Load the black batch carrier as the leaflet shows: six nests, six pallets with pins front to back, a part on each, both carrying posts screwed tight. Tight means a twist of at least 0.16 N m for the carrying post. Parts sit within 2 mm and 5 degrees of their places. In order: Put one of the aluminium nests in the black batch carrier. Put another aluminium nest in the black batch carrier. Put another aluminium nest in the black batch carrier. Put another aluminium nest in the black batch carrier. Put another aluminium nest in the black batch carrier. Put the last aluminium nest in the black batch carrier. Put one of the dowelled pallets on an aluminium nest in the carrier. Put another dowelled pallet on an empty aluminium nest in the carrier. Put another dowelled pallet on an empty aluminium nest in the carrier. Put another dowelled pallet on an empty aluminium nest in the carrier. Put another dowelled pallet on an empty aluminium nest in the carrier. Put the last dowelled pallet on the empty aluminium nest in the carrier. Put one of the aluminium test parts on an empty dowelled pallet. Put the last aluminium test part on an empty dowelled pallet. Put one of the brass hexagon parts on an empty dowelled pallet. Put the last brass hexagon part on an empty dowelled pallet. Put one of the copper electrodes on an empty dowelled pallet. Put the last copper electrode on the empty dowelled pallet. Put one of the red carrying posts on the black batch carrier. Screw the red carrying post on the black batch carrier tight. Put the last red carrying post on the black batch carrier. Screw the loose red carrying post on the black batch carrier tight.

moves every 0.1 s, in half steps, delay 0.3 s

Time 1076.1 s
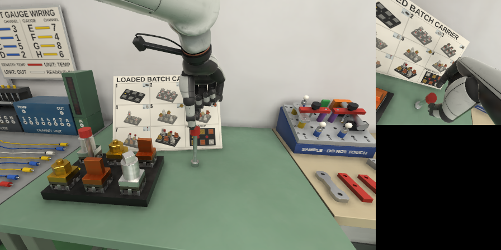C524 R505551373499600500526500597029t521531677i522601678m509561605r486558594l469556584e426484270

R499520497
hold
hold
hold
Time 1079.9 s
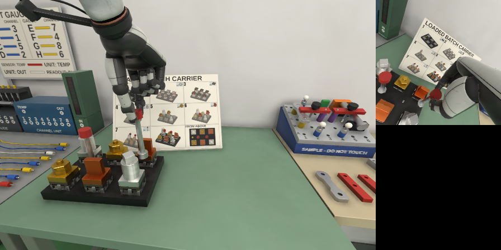C524 R464539355501600500513500599013t522542676i522589678m509564589r486561579l469560573e396472243

hold
hold
hold
R501500498499500502500
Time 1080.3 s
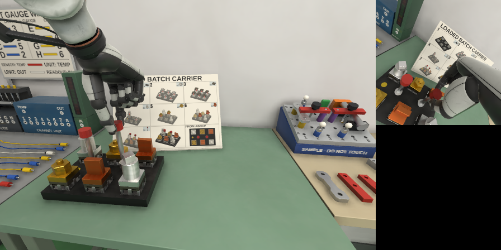C524 R454547355501600500510500599013t522542676i522589678m509564589r486561579l469560573e393472240

hold
R500506500
R497510501
R497510501
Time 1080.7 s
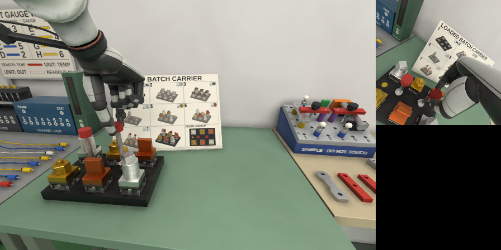C524 R454548355500600499510501599013t522542676i522589678m509564589r486561579l469560573e393472240

R500506500
R501504498
R499506497
R499510497
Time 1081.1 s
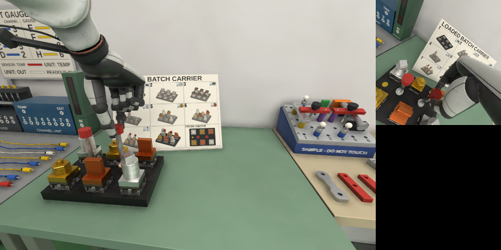C524 R453550355500600499510501599013t522542676i522589678m509564589r486561579l469560573e394472241

R498516499
R500518500500500500500
hold
Rt503517495
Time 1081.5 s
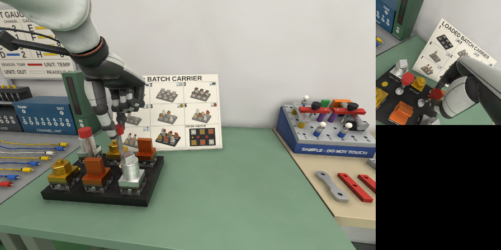C524 R454550355500600500510500599013t522543676i522589678m509564589r486561579l469560573e393472241

R499504497
hold
R499500497
R501496498
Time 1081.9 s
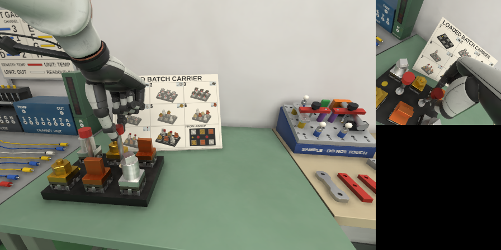C524 R454552355500600500510500599012t521543676i522589678m509564589r486561579l469560573e394472241

hold
R502494501
hold
hold
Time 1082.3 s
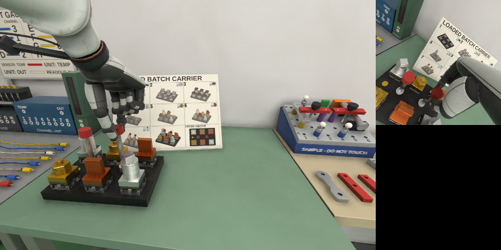C524 R453551355500600500510500599012t522543676i522589678m509564589r486561579l469560573e393472240

hold
hold
hold
R501498498
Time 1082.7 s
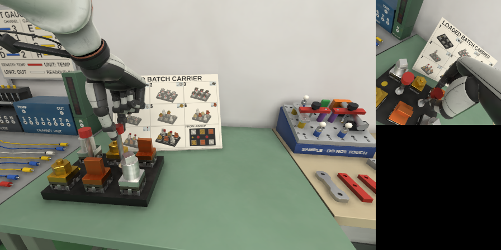C524 R454551355500600500510500599013t522543676i522589678m509564589r486561579l469560573e394472241

hold
R501500498
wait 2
R501496498503500499500
R500496496504500500500
R500498496
R501504498
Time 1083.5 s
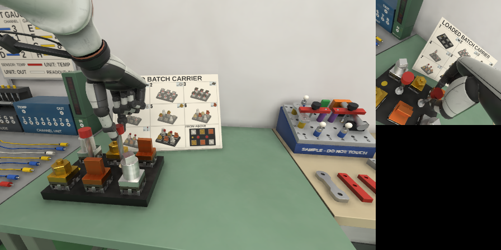C524 R454551355500600500510500599013t522543676i522589678m509564589r486561579l469560573e394472241

R500506500
R498506499
R498510499
R501512498
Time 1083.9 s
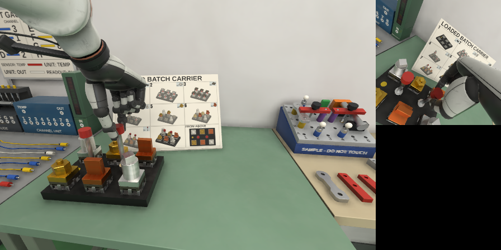C524 R454551355500600502510498599013t522543676i522589678m509564589r486561579l469560573e393472240

R501508498
hold
hold
Rt500503499i500497499m500500502r500499501l500500501
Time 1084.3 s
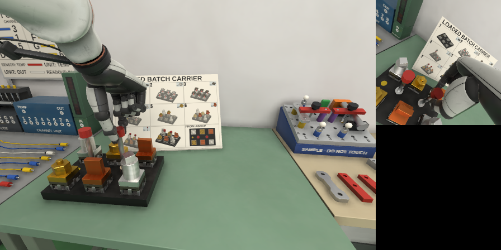C524 R454553355500600502510498599013t522543676i522589678m509564589r486561579l469560573e393472240

Rt500496500i500504500m500500503r500499503l500499502
Rt498496500i502504500m500499504r500499504l501499503
Rt491498500i508502500m500499504l501499503
Rt484503500i515497500r500500503l501500503
Rt482508500i517492500m500500503
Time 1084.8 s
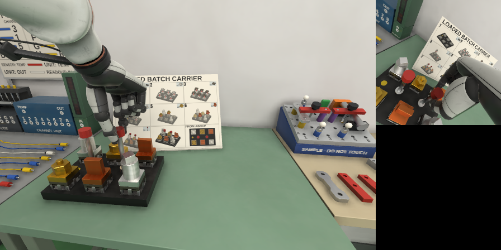C524 R454554355500600502510498599016t522541676i522592678m509564591r486559582l468559574e393472240

Rt488510500i512491500r500500502
Rt497510500i503491499m500500502l500499501
Rt505510499i497491498r500499501
Rt507509499i494491498m500500501r500499501l501500501
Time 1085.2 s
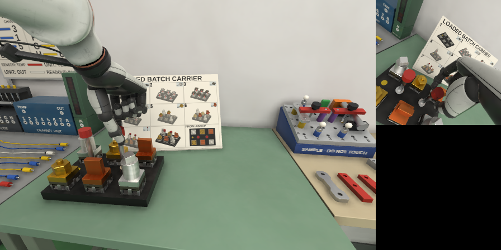C524 R454554355500600502510499599010t503544676i540588678m509563595r486559585l469559577e393472240

Rt508505500i495493499r500500501l501500501
Rt508504500i495494498m500500501r500500501
Rt509503500i494495498l500500501
Rt511503499i493495497
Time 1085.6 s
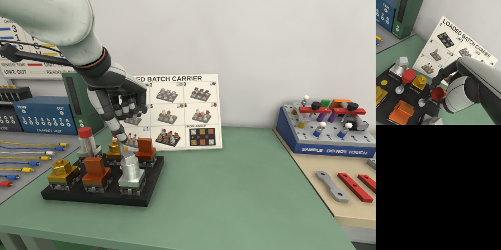C524 R454554355499600502510499599000t503551676i540582678m509563597r486558587l469558578e393472240

Rt512503498i492495497m500500501
Rt513504498i492495497
Rt513506498i492493497r500500501
Rt512507498i493492497
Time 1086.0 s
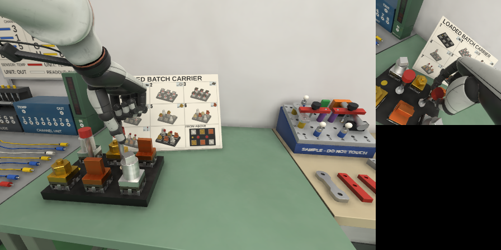C524 R454554355500600502510498599006t507547676i535586679m509563598r486559587l469558579e393472240

Rt511508498i495491498
Rt506499500i497501500
Rt503496500i499503500
Rt501495500i501504500
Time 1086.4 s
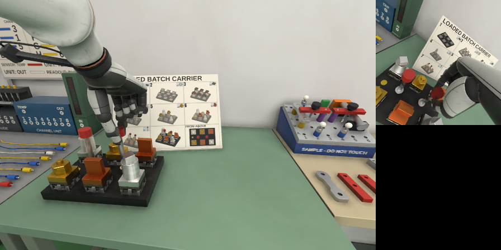C524 R454554355500600502510499599012t518543676i524590678m509563598r486559588l469558579e393472241

Rt495497500i506502500
Rt487502500i512498500
Rt482507500i517493500
Rt484510499i514491499
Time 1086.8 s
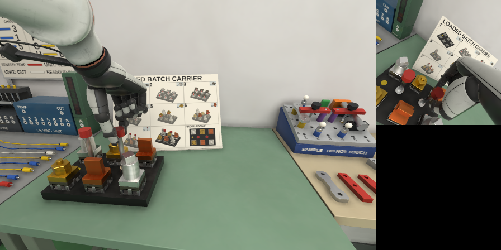C524 R454554355500600502510498599018t521539676i523593678m509563598r486559588l469558579e393472240

Rt493510499i507491499
Rt502510499i499491498
Rt507509499i494491498
Rt508506500
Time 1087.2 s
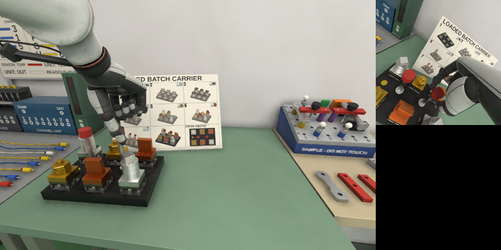C524 R454554355500600502510498599007t501546676i542586678m509563598r486559588l469558579e393472240

Rt508504500
Rt509504500i495494498
Rt510503499i494495498
Rt511503499i492496498
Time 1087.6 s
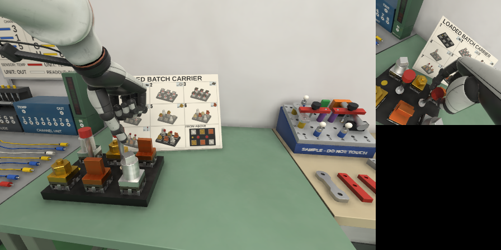C524 R454554355500600502510498599001t504551676i539583678m509563598r486559588l469558579e393472240

Rt512504498i491495497
Rt513505498i491494497
Rt513506498i493493497
Rt511508498i494492498
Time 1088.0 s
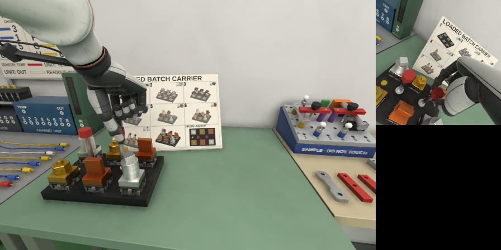C524 R454554355500600502510498599008t509546676i534587679m509563598r486559588l469558579e393472240

Rt506500500i496500500
Rt503497500i498502500
Rt502495500i500504500
Rt498497499i503502499
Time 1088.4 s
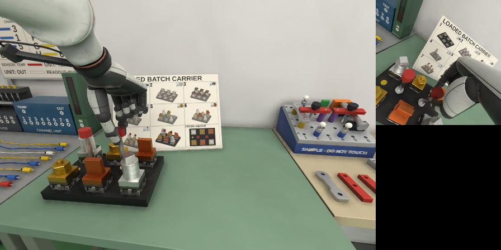C524 R454554355500600502510499599013t520542676i522591679m509563598r486559588l469558579e393472241

Rt490500500i510500500
Rt483505500i516495500
Rt482509500i516491500
Rt490510499i510491499
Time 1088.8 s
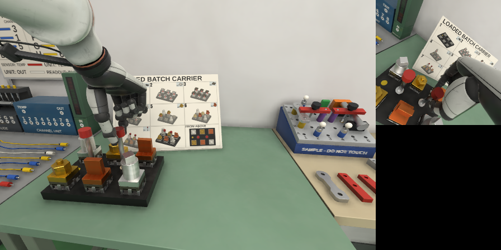C524 R454554355500600502510498599019t520538676i524593678m509563598r486559588l469558579e393472240

Rt499510500i502491499
Rt506510499i496491498
Rt507509499i494491498
Rt508505500i495494499
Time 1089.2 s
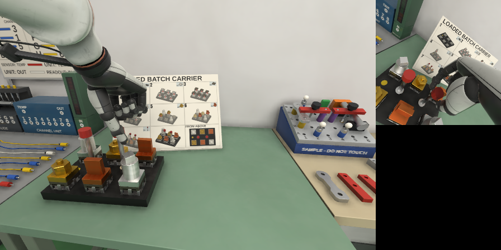C524 R454554355500600502510498599005t501548676i542584678m509563598r486559588l469558579e393472240

Ri495494498
Rt510503500i494495498
Rt511503499i492495497
Rt513503498i492495497
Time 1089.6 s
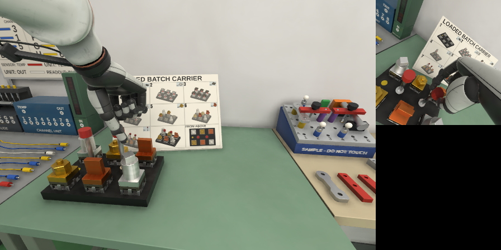C524 R454554355500600502510498599001t504550676i540583679m509563598r486559588l469558579e393472240

Rt513505498i491494497
Rt512506498i492493497
Rt511507498i493492498
Rt510509498
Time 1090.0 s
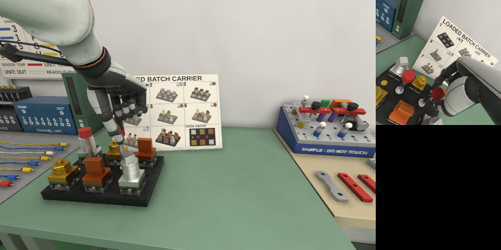C524 R454554355500600502510499599009t511545676i532588679m509563598r486559588l469558579e393472240

Rt504499499i497501499
R498498499t502496499i499504499
Rt500496499i501504499
Rt493498500i507501500
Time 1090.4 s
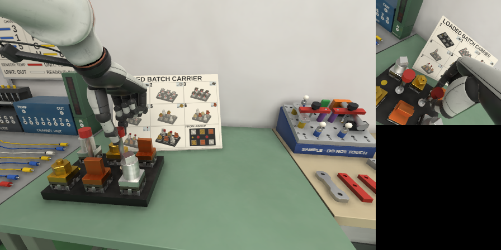C524 R454554355500600502510499599013t521542677i523590679m509563598r486559588l469558579e393472241

Rt486503500i514497500
Rt482508500i517492500
Rt486510500i513491500
Rt495509500i505491500
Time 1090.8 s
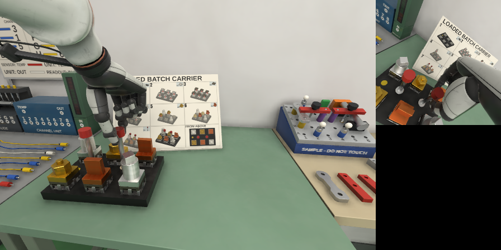C524 R454554355500600502510498599018t517539676i527593678m509563598r486559588l469558579e393472240

Rt503509500i497491499
Rt507509499i494490498
Rt508506500i495493498
Rt508505500i495494498
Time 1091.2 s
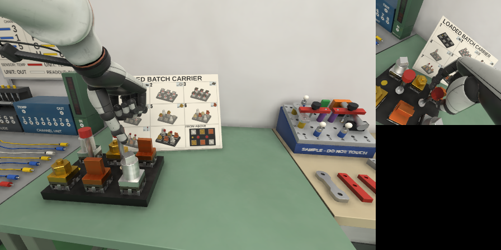C524 R454554355500600502510498599001t503550676i541582678m509563598r486559588l469558579e393472240

Rt509504500i495495498
Rt510503499i493496497
Rt512503498i492495497
Rt513504498i491495497
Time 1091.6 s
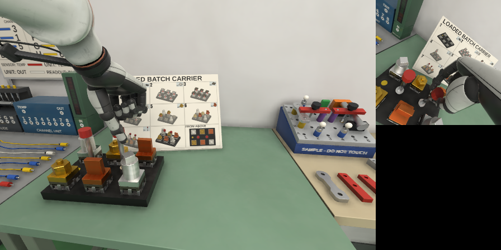C524 R454554355500600502510498599003t505549676i538584679m509563598r486559588l469558579e393472240

Rt514505498i492494497
Rt512507498i493492497
Rt510508498i495491498
Rt505499500i497500500
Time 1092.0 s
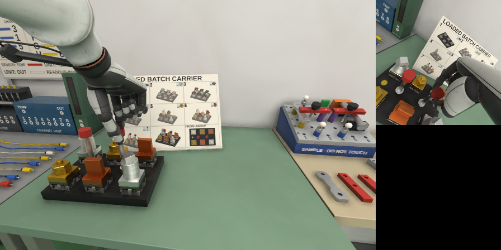C524 R454554355500600501510499599011t514544676i528589678m509563598r486559588l469558579e393472241

Rt503497500i499503500
Rt502496499i500504499
Rt496497499i504502499
Rt488501500i511499500
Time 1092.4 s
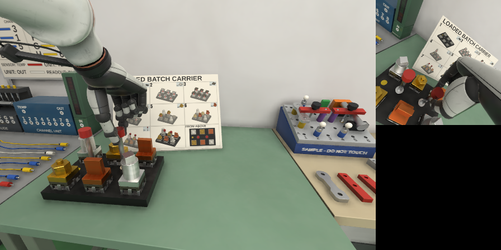C524 R454554355500600502510499599014t521542676i522591679m509563598r486559588l469558579e393472241

Rt482506500i516494500
Rt483510500i515491500
Rt491510500i508491500
Rt500509500i500491499
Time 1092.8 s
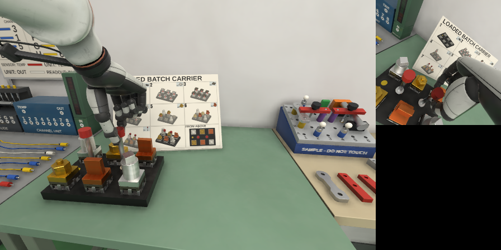C524 R454554355500600502510498599015t510540676i534591678m509563598r486559588l469558580e393472240

Rt507509499i495491498
Rt508508499i495491498
Rt508505500i495494498
Rt509504500i495495498
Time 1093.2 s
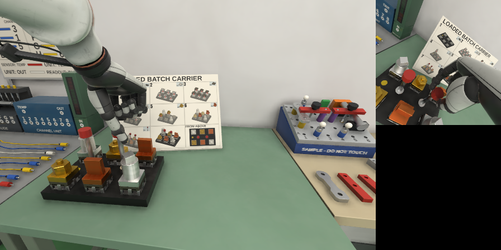C524 R454554355500600502510498599001t502551676i541582678m509563598r486559588l469558579e393472240

Rt510503500i494496498
Rt512503499i493496498
Rt513503498i492495497
Rt513505498i491494497
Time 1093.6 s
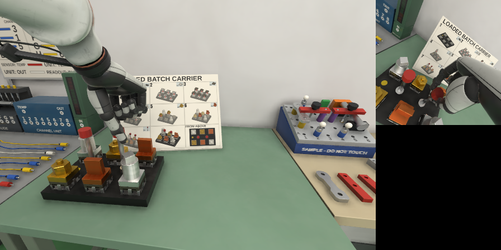C524 R454554355500600502510498599003t505549676i537584678m509563598r486559588l469558579e393472240

Rt513506498i492493497
Rt512508498i494492498
Ri496491498
Rt504498500i498501500
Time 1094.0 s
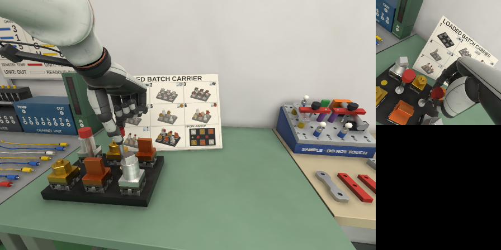C524 R454554355500600502510498599011t514544676i528589678m509563598r486559588l469558579e393472241

Rt502495499i499504499
Rt499496499i502504499
Rt492499500i508501500
Rt484504500i515496500
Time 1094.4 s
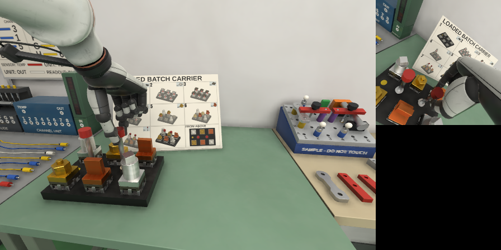C524 R454554355500600502510498599016t521540676i522592678m509563598r486559588l469558579e393472240

Rt482509500i517491500
Rt488510500i512491500
Rt497509500i503491499
Rt505509500i497491499
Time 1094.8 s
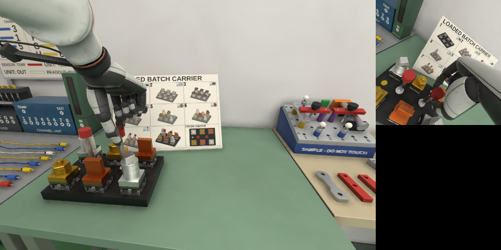C524 R454554355500600502510498599015t509541676i534591678m509563598r486559588l469558580e393472240

Rt507509499i494491498
Rt508505500i495493499
Rt508504500i495494498
Rt509504499i494495497
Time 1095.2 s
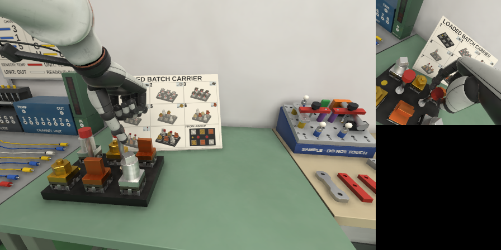C524 R454554355500600502510498599001t503551676i541582678m509563598r486559588l469558579e393472240

Rt510504499i493496497
Rt512504498i492496497
Rt513504498i492495497
Rt513506498i492493498
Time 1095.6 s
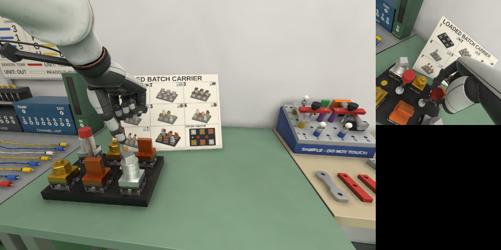C524 R454554355499600502510498599005t507548676i536585678m509563598r486559588l469558579e393472240

Rt512507498i493492498
Rt510509498i495491498
Rt505499499i497500499
Rt502496499i499503499
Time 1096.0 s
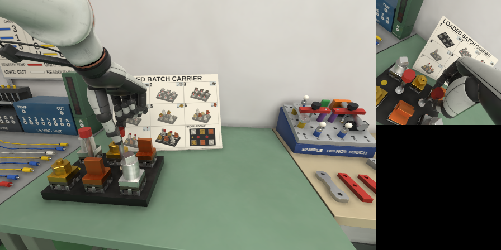C524 R454554355500600502510499599012t517543677i525590679m509563598r486559588l469558579e393472241

Ri501504499
Rt495498500i506502500
Rt487502500i512498500
Rt482507500i517493500
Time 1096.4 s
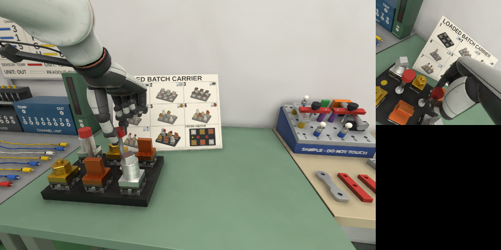C524 R454554355499600502510498599016t521540676i522592678m509563598r486559588l469558579e393472240

Rt484510500i514491500
Rt493509500i507491500
Rt502509500i499491499
Rt507510499i494490498
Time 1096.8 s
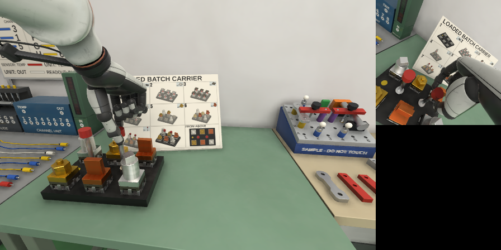C524 R454554355500600502510498599012t506543676i538589678m509563598r486559588l469558579e393472240

Rt508506500
Rt508505500i495494498
Rt509504500i495495498
Rt510504499i493495498
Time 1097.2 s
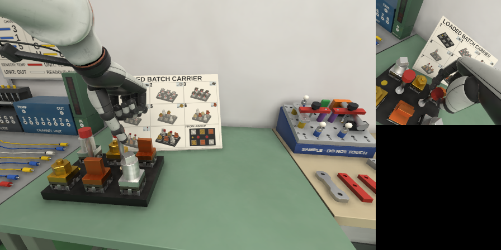C524 R454554355499600502510498599000t503551676i540582678m509563598r486559588l469558579e393472240

Rt511504498i492495497
Rt513504498i492495497
R501500498t513505498i492494497
Rt513507498i493493497
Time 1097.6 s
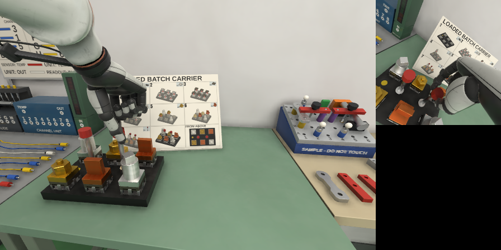C524 R454554355500600502510498599007t508547677i534586679m509563598r486559588l469558579e393472240

Ri494492498
Rt505500500i496500500
R498498499t503497500i498502500
Rt502496499i500503499
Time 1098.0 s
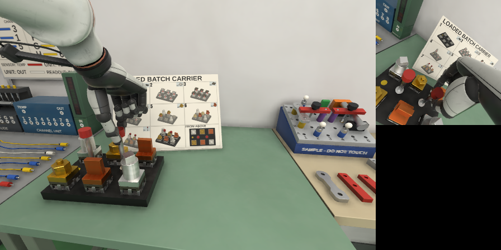C524 R454554355500600502510499599012t518543677i525590678m509563598r486559588l469558579e393472241

Rt498497499i503502499
Rt490500500i510500500
Rt483505500i515496500
Rt482509500i516492500
